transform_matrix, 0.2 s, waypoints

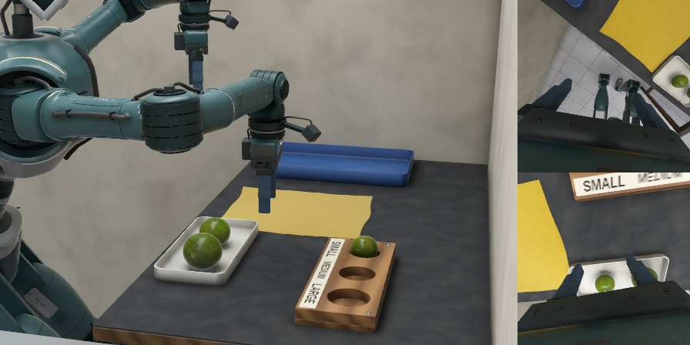R 468 -189 110, 1 1 -100, -27 -96 -1, 77. L 368 195 256, 0 0 -100, 0 -100 0, 110. Base. Camera 226 -1685 606, 14 95 -28, 99 -15 0
right matrix: 0.962 -0.273 0.006 0.468 -0.273 -0.962 0.007 -0.189 0.004 -0.008 -1.000 0.110; gripper: 0.077
left matrix: 1.000 0.000 -0.001 0.368 0.000 -1.000 0.000 0.195 -0.001 0.000 -1.000 0.256; gripper: 0.110
base: 0.000 0.000 0.000

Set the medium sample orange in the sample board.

right matrix: 0.957 -0.290 -0.002 0.418 -0.290 -0.957 0.003 -0.163 -0.003 -0.003 -1.000 0.109
left matrix: 1.000 0.001 -0.001 0.368 0.001 -1.000 0.000 0.195 -0.001 0.000 -1.000 0.256
